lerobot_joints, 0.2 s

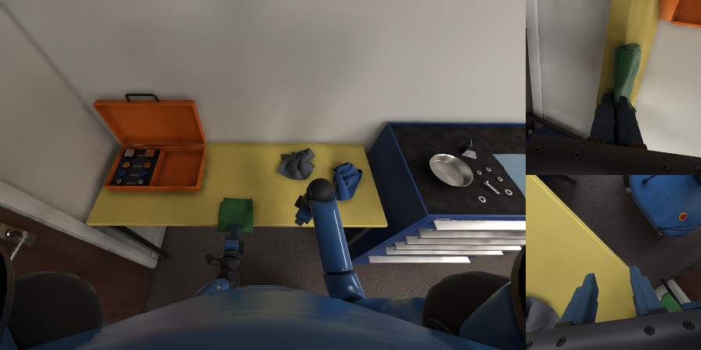R joints -9 -5 112 4 -104 -47, 410 -148 112, 5 8 -100, -84 54 0, 44. L joints -41 -21 80 -96 -38 25, 402 114 7, 93 -1 -36, 36 0 93, 9. Torso joints 775. Base. Head 0 57. Camera 100 0 887, 54 0 -84, 0 -100 0
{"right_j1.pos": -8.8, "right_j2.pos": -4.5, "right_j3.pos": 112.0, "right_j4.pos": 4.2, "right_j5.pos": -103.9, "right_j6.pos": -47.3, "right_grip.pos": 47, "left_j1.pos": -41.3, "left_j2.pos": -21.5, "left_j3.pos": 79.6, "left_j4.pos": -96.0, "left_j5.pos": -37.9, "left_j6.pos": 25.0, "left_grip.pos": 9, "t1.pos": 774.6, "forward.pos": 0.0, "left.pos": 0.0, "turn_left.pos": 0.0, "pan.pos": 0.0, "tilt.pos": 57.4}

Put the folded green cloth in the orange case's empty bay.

{"right_j1.pos": -8.9, "right_j2.pos": -4.5, "right_j3.pos": 112.0, "right_j4.pos": 4.2, "right_j5.pos": -103.9, "right_j6.pos": -47.3, "right_grip.pos": 47, "left_j1.pos": -40.8, "left_j2.pos": -23.1, "left_j3.pos": 85.6, "left_j4.pos": -87.3, "left_j5.pos": -37.1, "left_j6.pos": 15.4, "left_grip.pos": 0, "t1.pos": 774.7, "forward.pos": 0.0, "left.pos": 0.0, "turn_left.pos": 0.0, "pan.pos": 0.0, "tilt.pos": 57.4}
